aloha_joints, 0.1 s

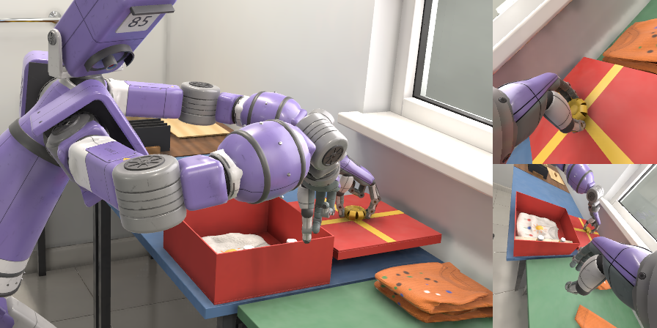R joints -25 98 67 102 121 -71 -42, 460 -335 212, -1 0 -100, 51 86 0, 32, tips 15 23 124, 24 70 125, 7 71 125, -10 40 66. L joints 116 11 -88 54 62 -57 40, 721 17 89, 0 -1 -100, -98 18 0, 43, tips 15 -18 124, 24 -75 125, 7 -76 125, -10 -42 56. Torso joints 350. Base. Camera -46 -1516 753, 29 90 -32, 96 -29 6
[2.023, 0.196, -1.539, 0.940, 1.089, -0.988, 0.697, 0.45, 0.015, -0.018, 0.124, 0.024, -0.075, 0.125, 0.007, -0.076, 0.125, -0.010, -0.042, 0.056, -0.442, 1.705, 1.174, 1.779, 2.103, -1.237, -0.741, 0.34, 0.015, 0.023, 0.124, 0.024, 0.070, 0.125, 0.007, 0.071, 0.125, -0.010, 0.040, 0.066, 0.350, 0.000, 0.000, 0.000]

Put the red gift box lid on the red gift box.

[2.033, 0.195, -1.538, 0.946, 1.087, -1.002, 0.698, 0.29, 0.017, -0.038, 0.120, 0.023, -0.065, 0.123, 0.006, -0.066, 0.123, -0.010, -0.042, 0.056, -0.441, 1.704, 1.174, 1.779, 2.103, -1.237, -0.741, 0.34, 0.015, 0.023, 0.124, 0.024, 0.069, 0.126, 0.007, 0.071, 0.125, -0.010, 0.040, 0.066, 0.350, 0.000, 0.000, 0.000]
